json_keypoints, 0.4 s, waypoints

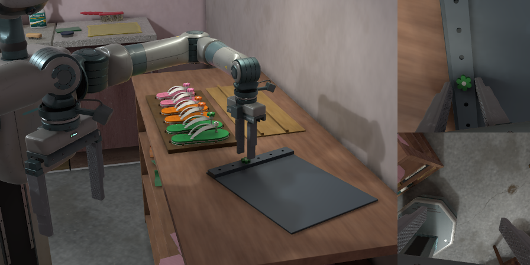R 474 -291 250, 0 0 -100, 0 -100 0, 128. L 464 465 51, 0 0 -100, 90 -45 0, 41. Base. Camera 1112 -924 753, -47 80 -38, 87 49 -3
{"right": {"points": [473.8, -291.2, 370.1, 473.5, -217.1, 250.1, 473.5, -365.1, 250.1]}, "left": {"points": [464.4, 464.5, 170.9, 491.4, 451.5, 50.8, 437.0, 478.6, 51.0]}, "base": [0.0, 0.0, 0.000]}

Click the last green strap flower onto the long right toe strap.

{"right": {"points": [473.8, -291.0, 370.1, 473.5, -217.1, 250.0, 473.5, -365.1, 250.1]}, "left": {"points": [464.7, 464.0, 151.2, 491.7, 450.8, 31.1, 437.4, 478.1, 31.2]}}
